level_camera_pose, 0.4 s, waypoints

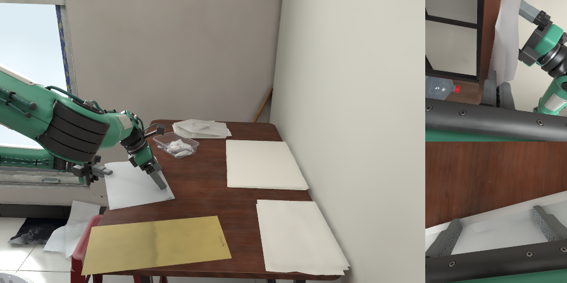R -154 527 944, 47 87 14, 27 1 -96, 109. L -324 532 958, 88 -1 -47, -1 -100 0, 2. Camera 543, 1 39 92, 100 -3 0
R462632486547587514527501404109 L419633490588499453499400500002

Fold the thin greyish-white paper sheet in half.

R463631485548586515527502404109 L418634490588499452499400500000
